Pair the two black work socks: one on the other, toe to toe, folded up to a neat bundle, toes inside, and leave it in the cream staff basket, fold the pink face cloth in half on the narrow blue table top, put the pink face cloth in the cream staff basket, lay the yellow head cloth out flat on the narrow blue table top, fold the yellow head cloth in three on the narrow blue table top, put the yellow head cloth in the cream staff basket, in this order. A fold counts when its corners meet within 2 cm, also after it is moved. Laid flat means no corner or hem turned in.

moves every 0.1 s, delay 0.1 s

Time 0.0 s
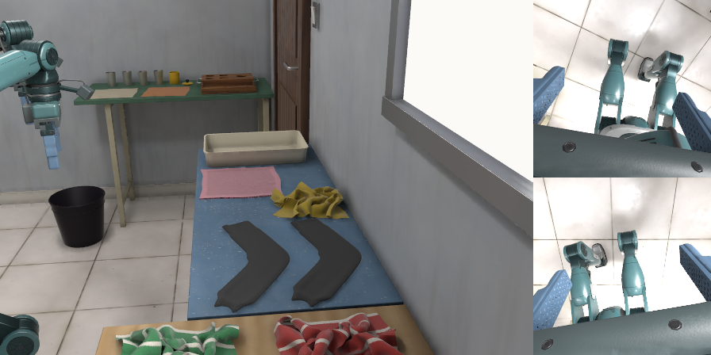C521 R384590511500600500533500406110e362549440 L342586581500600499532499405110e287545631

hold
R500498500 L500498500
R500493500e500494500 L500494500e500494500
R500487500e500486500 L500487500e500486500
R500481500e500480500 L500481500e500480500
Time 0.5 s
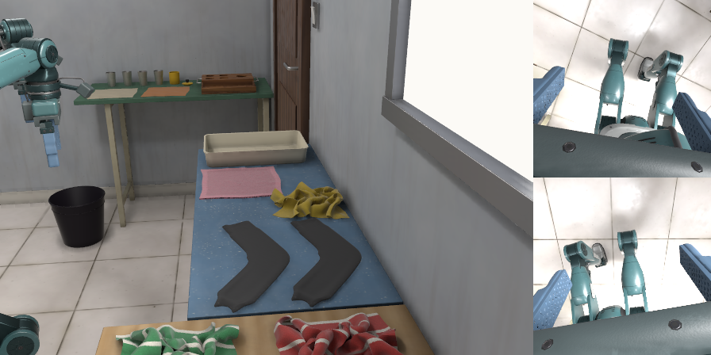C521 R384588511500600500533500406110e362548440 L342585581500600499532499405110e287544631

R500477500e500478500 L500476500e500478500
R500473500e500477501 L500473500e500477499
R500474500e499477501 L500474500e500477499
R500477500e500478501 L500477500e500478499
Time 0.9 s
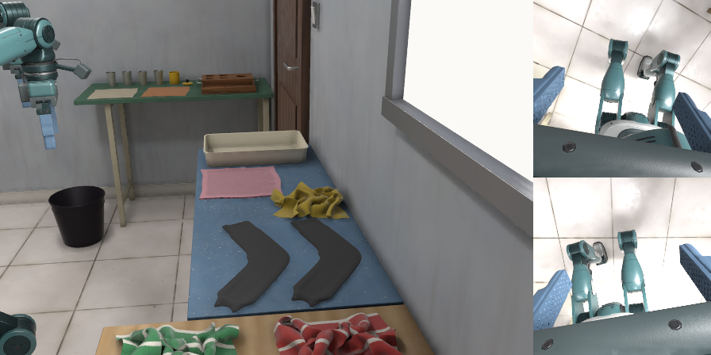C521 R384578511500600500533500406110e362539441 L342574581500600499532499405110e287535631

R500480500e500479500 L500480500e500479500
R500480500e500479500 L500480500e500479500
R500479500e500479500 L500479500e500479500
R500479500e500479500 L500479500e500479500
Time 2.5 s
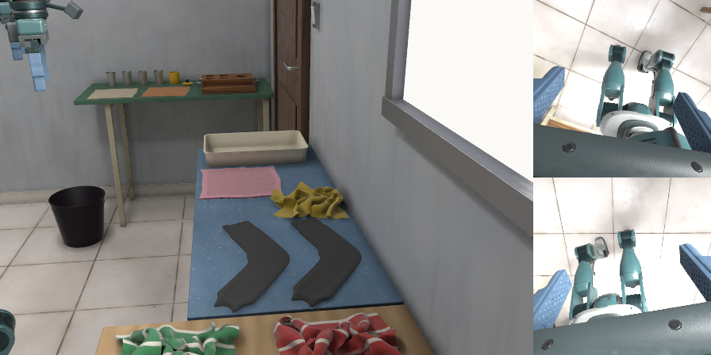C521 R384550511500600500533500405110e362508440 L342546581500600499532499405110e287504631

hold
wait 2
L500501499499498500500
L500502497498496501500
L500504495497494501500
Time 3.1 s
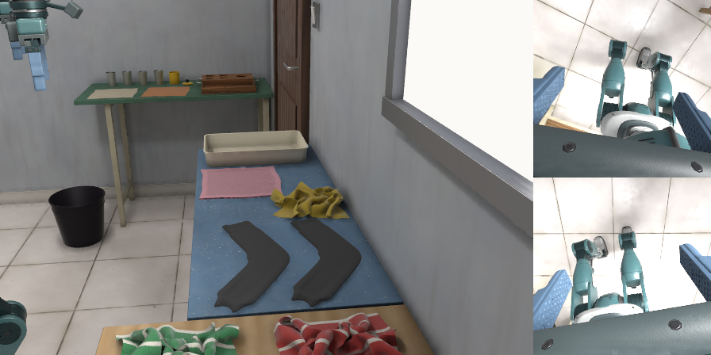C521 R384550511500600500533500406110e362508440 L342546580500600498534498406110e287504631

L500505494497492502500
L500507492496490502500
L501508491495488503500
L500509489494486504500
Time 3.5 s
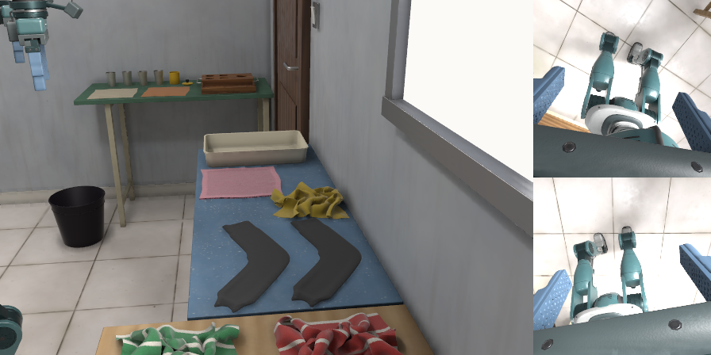C521 R384550511500600500533500406110e362508440 L342549578498600493546494411110e288505631

L500510488493485505500
L499510486492482505500
L499510485492480507500e506506504
L499511484492478508500e507506504
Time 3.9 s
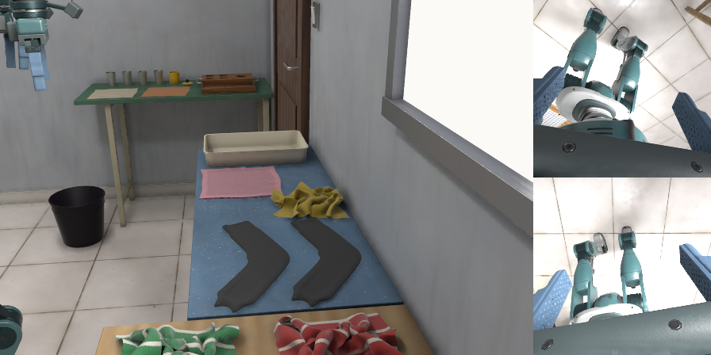C521 R384550511500600500533500406110e362508440 L342553572494598481566490426110e289506632

L500512482492476510500e506505504
L499511481491474511500e505505503
L498511480491472513500e506506503
L499510480491470515500e506506503
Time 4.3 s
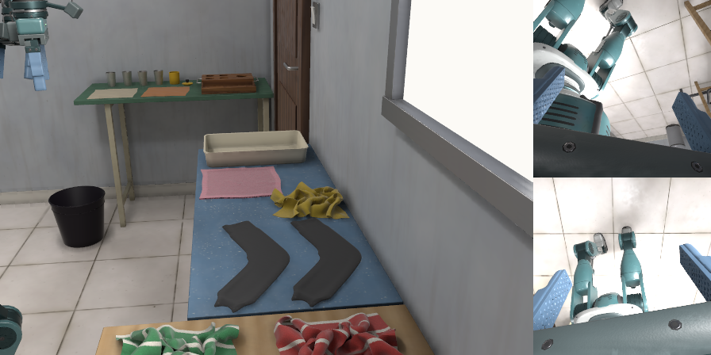C521 R384550511500600500533500406110e362508440 L342557565489593466589495455110e292508633

L499510479491469518500e506506503
L500509479491468520500e507507503
L500508478492466522500e507508504
L501508479493465525500e507508504
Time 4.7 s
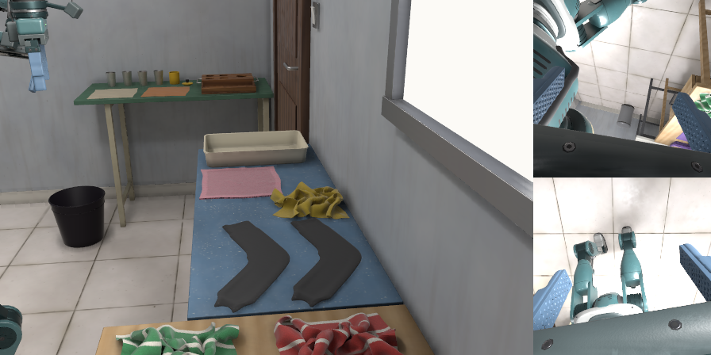C521 R384550511500600500533500406110e362508440 L342561556484584448598518498110e294510634

L502508479493465527500e507508503
L503507479492464529500e507508503
L505505479492464532500e507508503
L507504479492463534500e507508503
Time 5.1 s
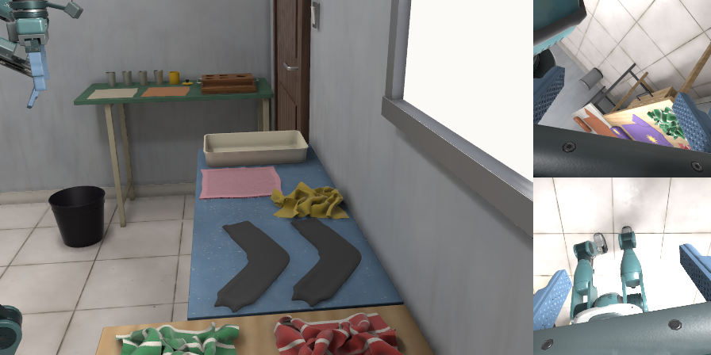C521 R384549511500600500533500406110e362508440 L343564547484570430572556540110e297514636

L511504477492463537500e510509502
L516501476491462539500e511510502
L522500476489461541500e513510500
L530498475487459543500e516510499
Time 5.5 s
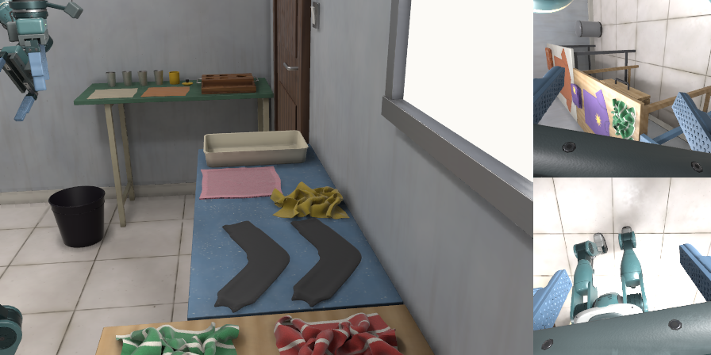C521 R384550511500600500533500405110e362508440 L348565537492552415504585552110e302517637

L540498474485457544500e520511496
L547499475483456543500e524513494
L551502479483458540500e525514492
L551505484484460537500e527514489
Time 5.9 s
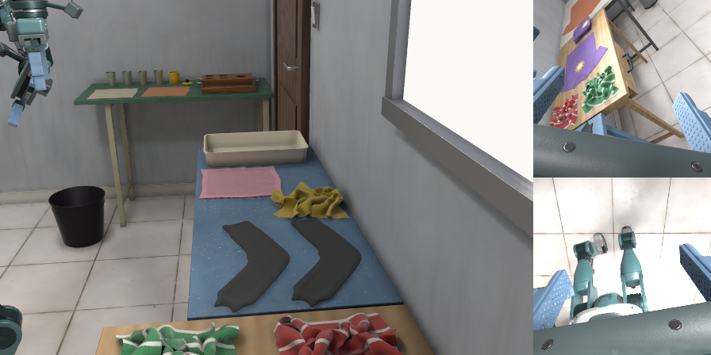C521 R384549511500600500533500406110e362508440 L366565527521535409430571511110e310522635

L548510489486462535500
L543516493487464533500
L536522496489465533500e525518487
L529528500491466532500e523516485
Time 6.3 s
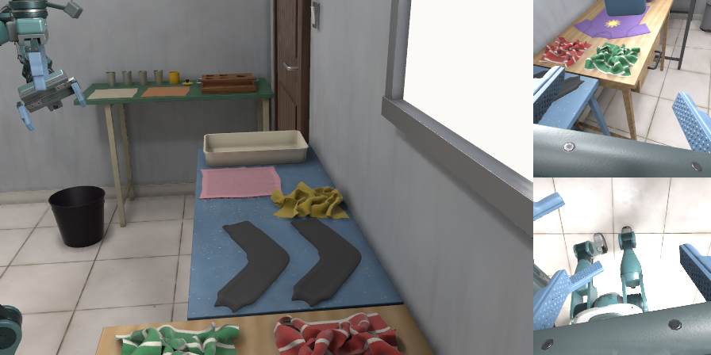C521 R384550511501600500533500406110e362508440 L385571524551535421414526456110e321528631

L520532502492468532500e521516486
L511536503494469531500e521519486
L503537504496470531500e520519485
L495539505498472530500e518519485
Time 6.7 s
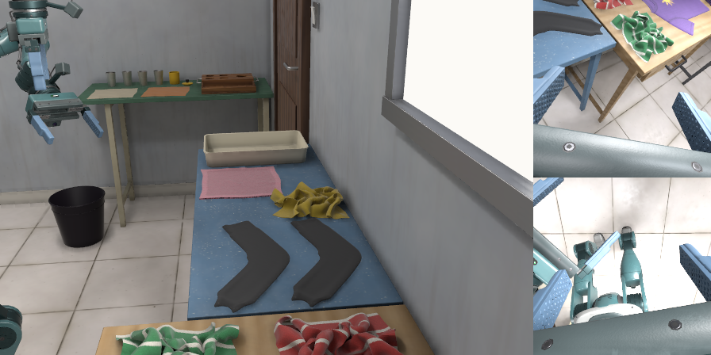C521 R384549511501600500533500406110e362508440 L392585525562555444441484421110e330535625

L488538506500474529500e515518487
L482535506501476527500e514518485
L476532506503478526500e512516487
L472528505504481524500e511517487
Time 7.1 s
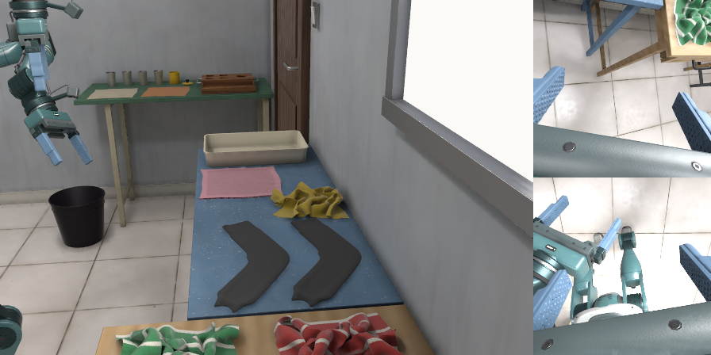C521 R384550511500600500533500405110e362508440 L385600527551579464485467407110e337543619

L471524505505483522500e510517487
L470520505506484521500e509516487
L470516505507486519500e508514487
L471512505507489517500e506513490
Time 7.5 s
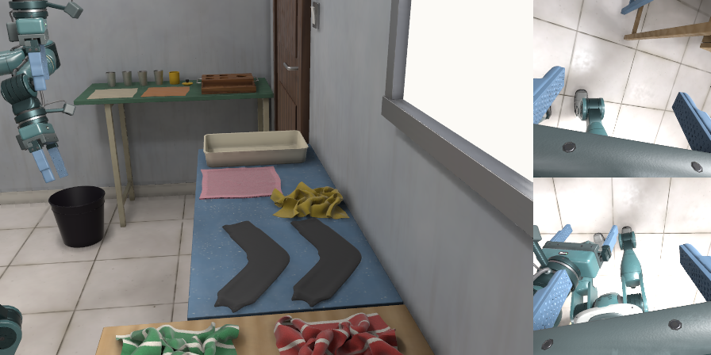C521 R384550511500600500533500405110e362508440 L373610529530594481518475405110e342550613

L473508505507491515500e505511491
L476506504507492513500e505509491
L479504504506493511500e504510493
L481503503505495509500e503509494
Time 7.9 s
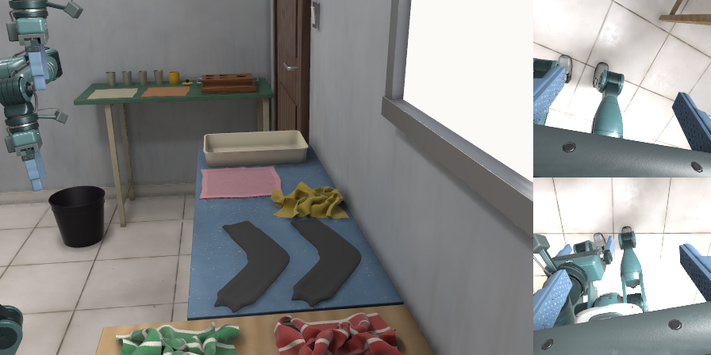C521 R384549511501600500533500406110e362509441 L362613531511599493535490407110e344555609

L485502503504496508500e502507495
L489501502503497506500e502505495
L493500501502498504500e502504497
L495500501502499502500
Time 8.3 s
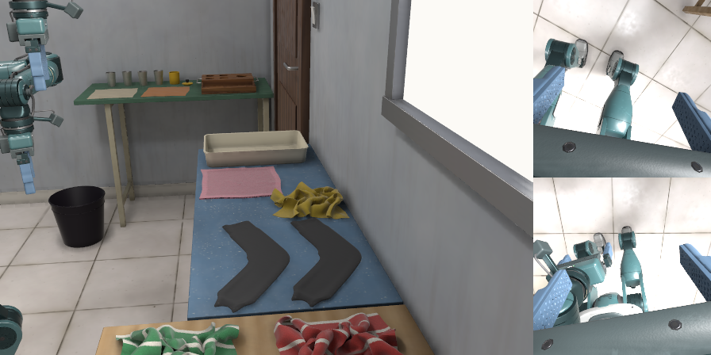C521 R384549511500600500533500406110e362508440 L356613532501600499540499408110e345558607

hold
hold
R500502498
R499511490500501500500
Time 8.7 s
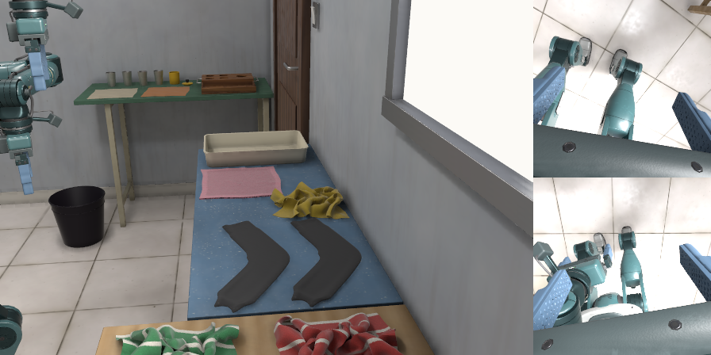C521 R384550511500600500533500406110e362508440 L355613532500600500541500409110e345558606

R498522481500502500500
R498532471500503500500
R498538466500503500500e494522466
R497540464500503501500
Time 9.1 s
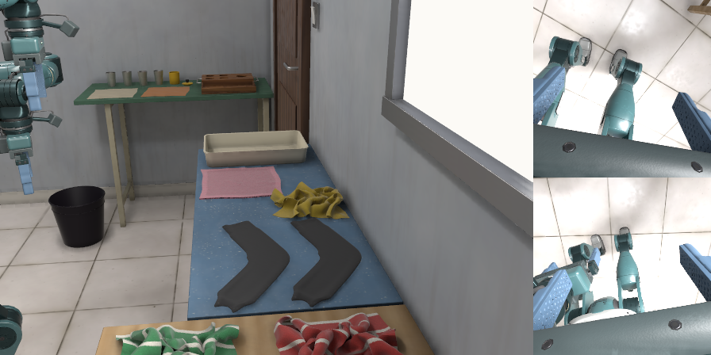C521 R384560502501600500530500405110e362513433 L355613532500600500541500409110e345558606

R496540464500503500500
R496541464500503500500
R497541464500503500500
R497541464499503500500e484534469
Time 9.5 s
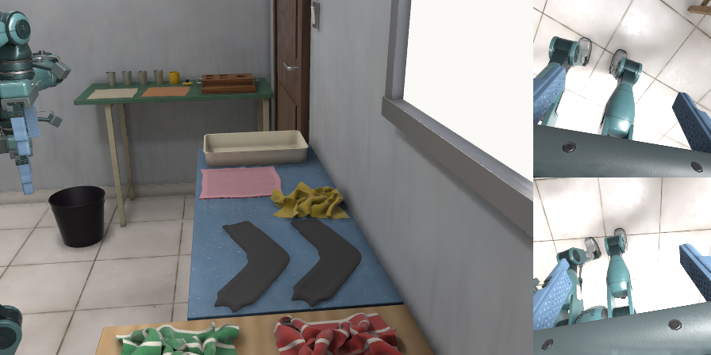C521 R383577487500600501526501403110e359526418 L355613532500600500541500409110e345558607

R497541465499503500500e483538472
R497540465500503500500e480544473
R497541464500503501500
R497541464500503500500
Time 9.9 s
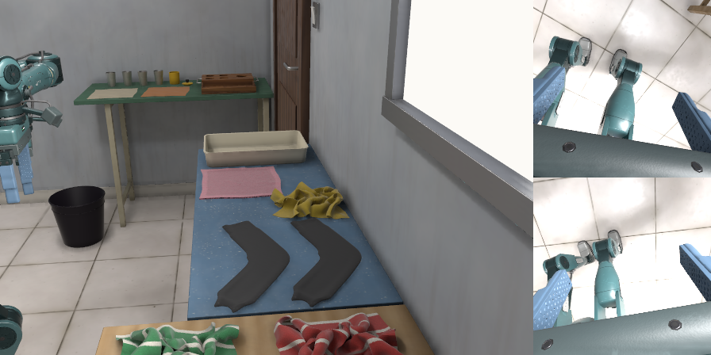C521 R382594472500600501521501402110e352543405 L355614532500600500541500409110e345558607

R497540465499503500500
R497536468499503500500
R497530473499503500500
R498517484e485511494
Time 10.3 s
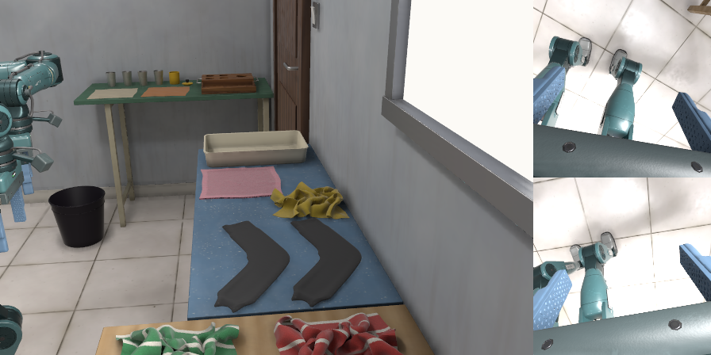C521 R381611458500600500517500401110e340559397 L355613532500600500541500409110e345558607

R500506494
R501500500500500500500
hold
hold
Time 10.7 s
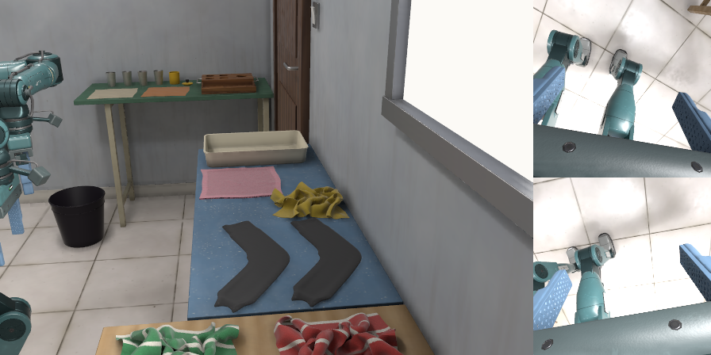C521 R381614455500600500516500401110e335562395 L355614532500600500541500409110e345558606

R500500500 B505501499
B513502497
B522503494
B531504491
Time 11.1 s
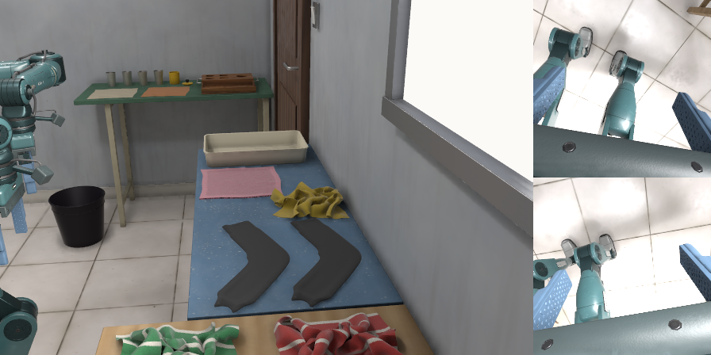C521 R383613456500600500515500401110e337562396 L358613533500600500540500408110e348558607

B540506489
B548507487
B555507485
B560508483
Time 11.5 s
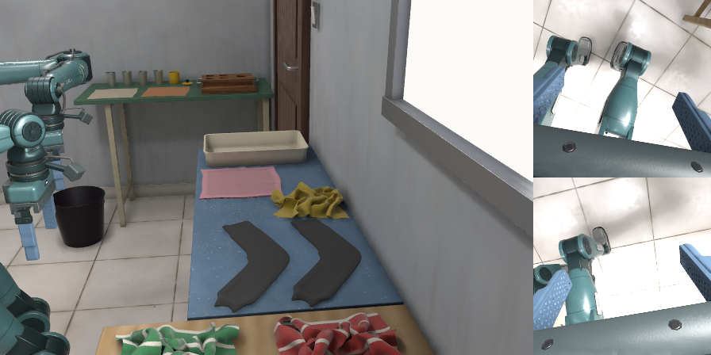C521 R397613461500600500512500401110e347562402 L374613539500600500537500407110e365558612

B564508482
B568509481
B570509481
B571510480
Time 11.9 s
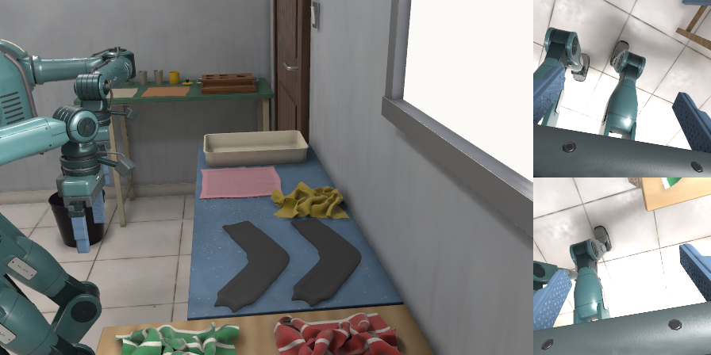C521 R418614466500600500506500400110e365562410 L400613545500600500532500405110e394558619

B571509480
B569509481
B566509482
B562509483
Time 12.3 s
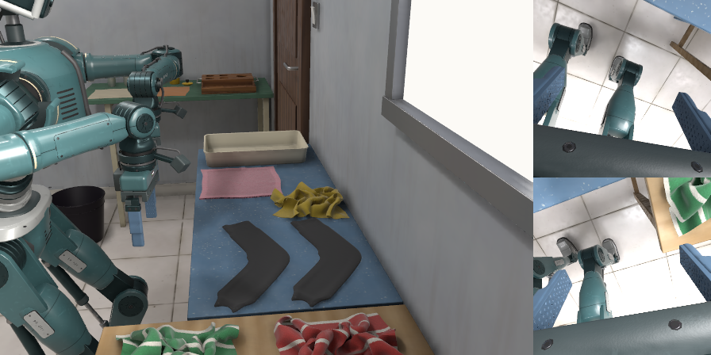C521 R442614472500600500501500400110e386562418 L429614552500600500527500404110e426558626

B557508484
B552507485
B544506487
B536505490
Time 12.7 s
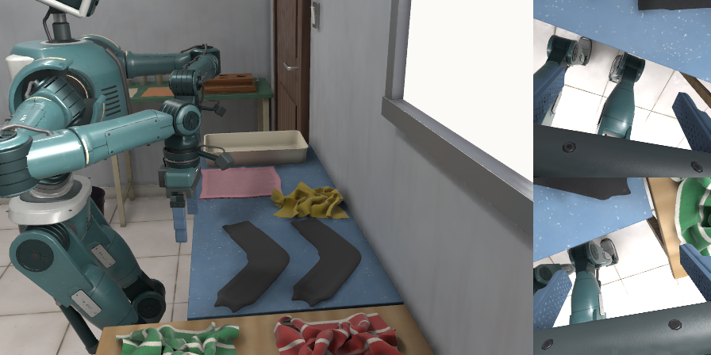C521 R461614475500600500496500400110e403562424 L451614555500600500522500403110e453558630

B527503493
B518502495
B509501498
hold
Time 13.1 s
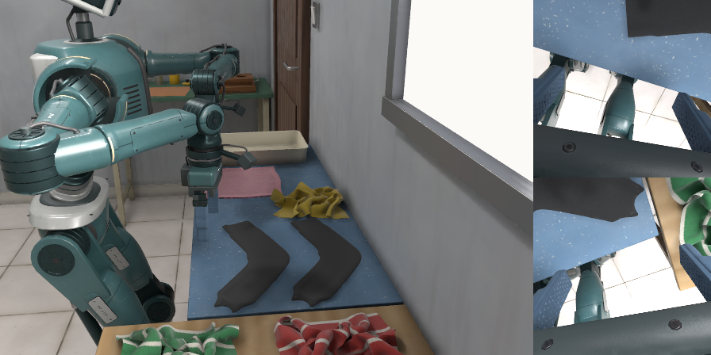C521 R470614476500600500494500400110e412562427 L462614556500600500520500402110e467558631

hold
hold
hold
R510504501500503500500 L513504500500498499500
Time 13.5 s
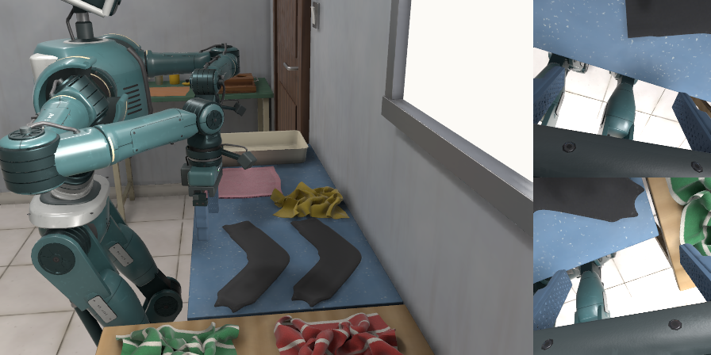C521 R470614476500600500494500400110e413562427 L461613556500600500520500402110e468558631

R520508502500507500497 L526507500500496499497
R529511502500510500500 L538511500500494499500
R533513502500512500500 L543513500501493498500
R535514503500513500500 L547514499501493497500
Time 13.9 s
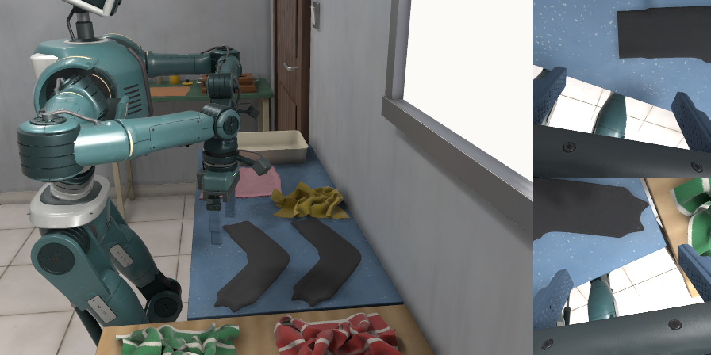C521 R479617477500600500484500401107e420558428 L473617557501600501527500404107e468560631

R537514503500513500496 L548514499500493497496
R537514503500513500500 L549514500500493497500
R537514503500514499500 L548514500501493497500e501504486
R536513503500513499500 L546513499501493497500e501501483
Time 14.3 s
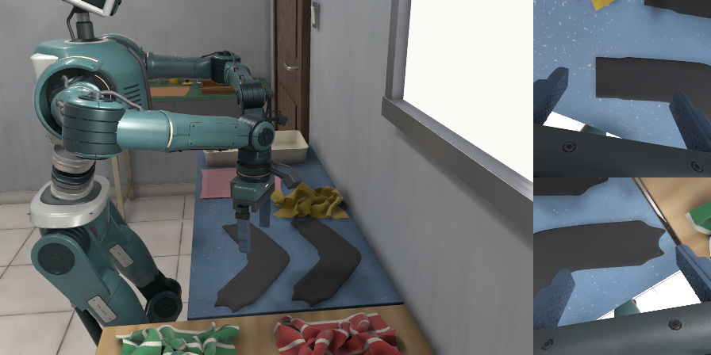C521 R494623478499600500465500406103e435551433 L493623557504600502537500407103e468563628

R534513503500512499497 L544512499501493497497
R528511503500510499500 L538510499501494497500
R522508502500508500500 L529508500500496498500
R512504500500504500500 L515504500500498499500
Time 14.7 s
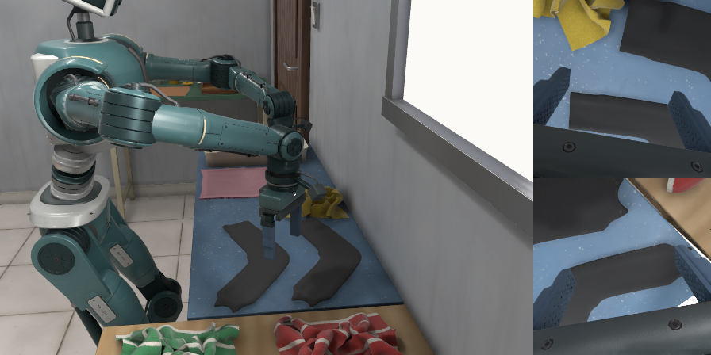C521 R507628479500600500450500413100e447549440 L510628556507600504545501411100e469564620

R504501500 L505501500
hold
hold
hold
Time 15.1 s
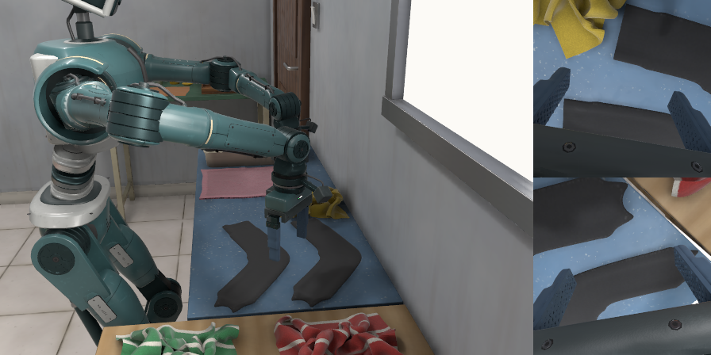C521 R509629480500600500448500415100e449549442 L512628556507600504546500411100e469565617

hold
R506510498500500500460 L506510500500500498460
R511521496500501500460 L511521501501501497460
R515528496500501500460 L514528501502502497460
R515528496500500500460 L515528502502502497460
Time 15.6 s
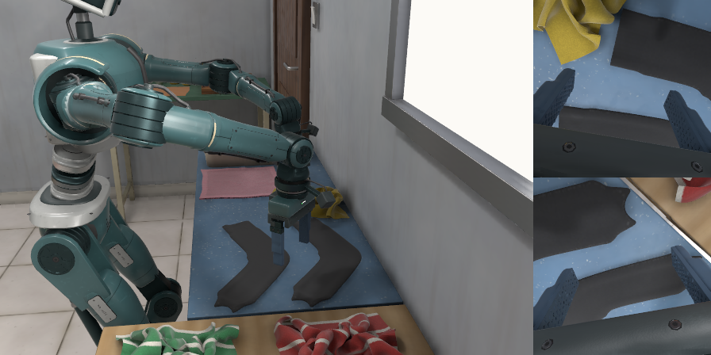C521 R511633479500600500447500415090e452551443 L515633557509599505546500411087e468567616

R515528496500500500460 L514528502501502497460
R514529496500500499460 L514529502501501497461
R511530496500500499467 L511530501501501497500
R507530497 L508529501501501498500
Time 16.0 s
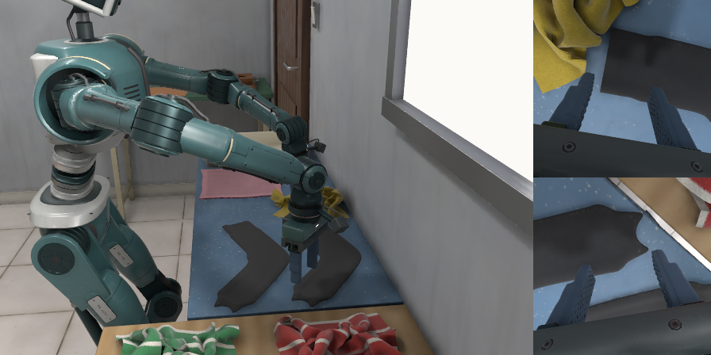C521 R518645477500600500447500415054e458556448 L521645557513599506544500410051e467574611

R504527499 L504525500
R502521500 L502520500500500499500
R501512502 L501511498500500499500
R501507503500500500490 L502504497500500500490
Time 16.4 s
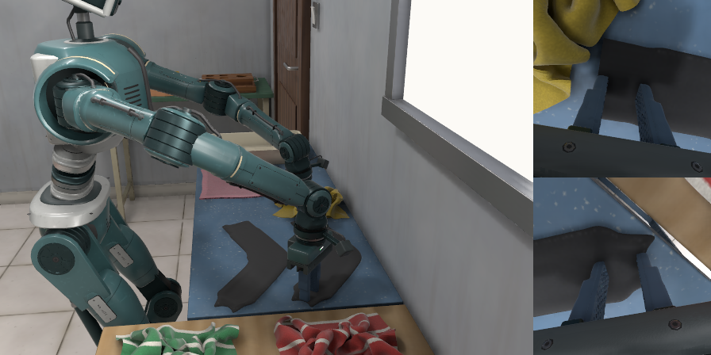C521 R520655477500600500447500415030e461561451 L523655557515599507543500410030e465580606

R502507504500500501500 L502505495500500500490
R501507503499500502490 L502505494500500500490
R502507504 L502504494500500500490
R501507503500500501494 L503504494499500500490
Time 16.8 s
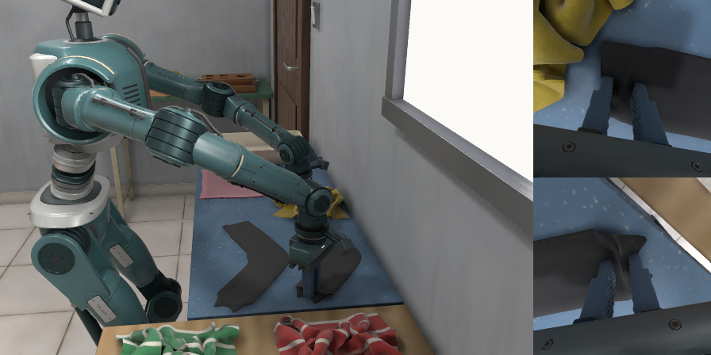C521 R521655478501600500447501415013e462562453 L523655556516598508543500410020e464580603

R501507502500500501494 L502504495499500500490
R499506500 L501503498500500501494
L500503499500500501495
hold
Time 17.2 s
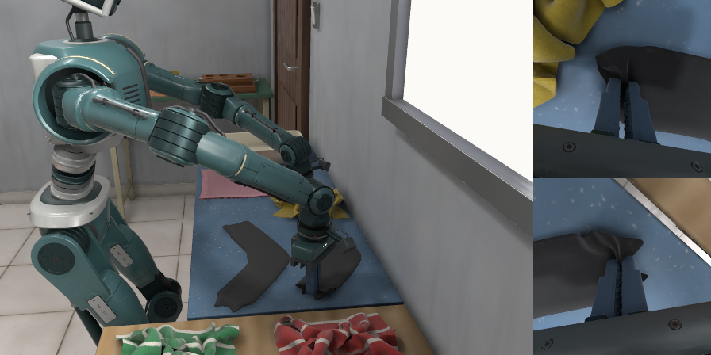C521 R522655479500600500447500415003e463562454 L524655555516598508543500410003e463580600

hold
R496491500 L497490498e504490509
R493476500 L494476497e508481516
R492461501 L492462498499499501500
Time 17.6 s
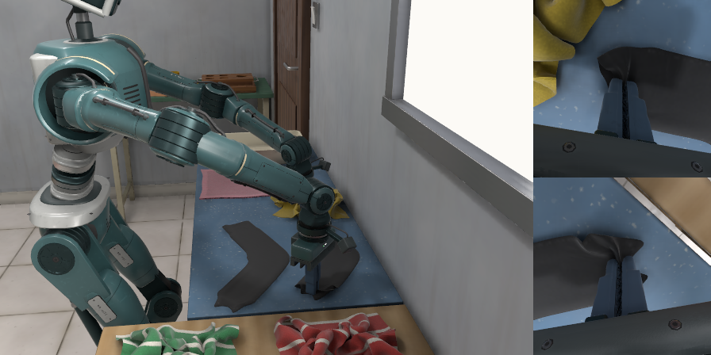C521 R521654479500600500447500415003e463561453 L524654554515599507543500410003e464579601

R488457501500499500500e483477485 L488458498499499502500
R480462498500498500500e479481482 L479463497498498503500
R471473496500497500500e473491478 L468473496497498505500
R469485495500497500500e471500478 L460486497497497507500
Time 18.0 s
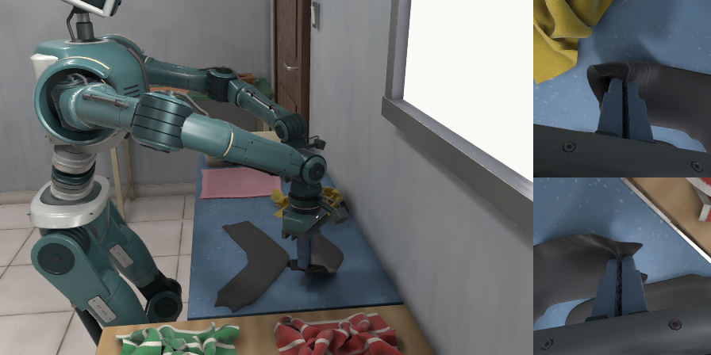C521 R516638479500600500448500414003e456553446 L518638553513599506544500410003e468570610

R470496495500497500500 L456497498496496509500
R466505494500497501500 L455507499496497508500
R461512494500497501500 L456513499497498506500
R460521495 L459521499498498504500
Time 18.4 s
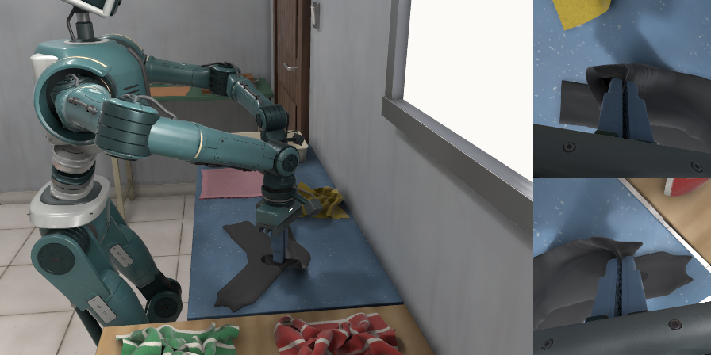C521 R502635477500600500452500412003e444554438 L501635552503600501548499412003e468570619

R463528497500499500500 L463528500e497514509
R467532498 L467533501500500501500
R470533498 L471533503
R477529498e490512497 L477530502e497511503
